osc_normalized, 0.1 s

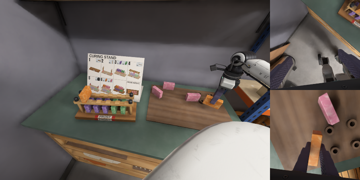R 212 -681 95, 0 -1 -100, 27 -96 1, 24. L 480 215 405, 0 0 -100, 0 -100 0, 128. Base. Head -36 40. Camera 139 -50 534, 62 -45 -64, -59 -81 0

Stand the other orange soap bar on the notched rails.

[0.083, 0.117, 0.034, 0.003, 0.002, -0.050, 1.00, 0.000, 0.000, 0.000, 0.000, 0.000, 0.000, -1.00, 0.000, 0.000, 0.000, 0.000, 0.000]
